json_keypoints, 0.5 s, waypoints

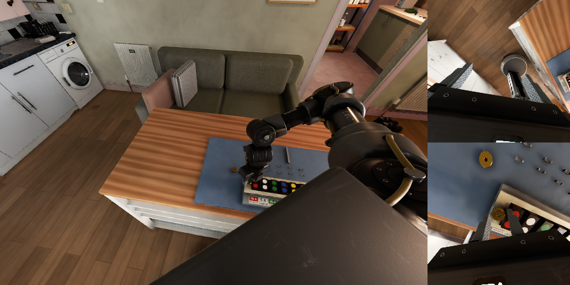R 330 -335 84, 0 0 -100, -1 -100 0, 35. L 463 432 568, 0 0 -100, 0 -100 0, 110. Base. Head -29 50. Camera 118 -37 739, 57 -31 -76, -48 -88 0
{"right": {"points": [329.8, -334.6, 204.0, 329.9, -307.1, 84.0, 329.4, -362.3, 84.0]}, "left": {"points": [463.4, 431.8, 687.9, 463.4, 366.8, 567.9, 463.3, 496.8, 567.9]}, "base": [0.0, 0.0, 0.000], "head": [-0.499, 0.870]}

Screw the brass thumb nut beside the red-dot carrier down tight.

{"right": {"points": [329.7, -334.1, 204.1, 305.5, -320.9, 84.1, 353.9, -347.5, 84.2]}, "left": {"points": [462.8, 431.5, 688.2, 462.8, 366.5, 568.2, 462.8, 496.5, 568.2]}, "base": [-0.1, 0.0, 0.000], "head": [-0.493, 0.869]}
